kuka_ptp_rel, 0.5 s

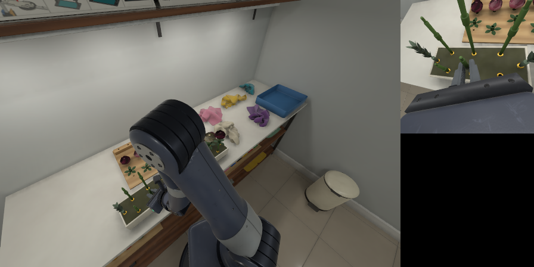R joints -54 41 130 0 -41 0, 299 332 116, 45 62 -64, 81 -58 0, 13. Torso joints 548. Base. Camera 20 145 774, 69 -8 -72, -11 -99 0

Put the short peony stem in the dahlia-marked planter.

PTP_REL {A1 0.16, A2 2.43, A3 -0.22, A4 -0.18, A5 -2.23, A6 0.02}
GRIP(0.0)
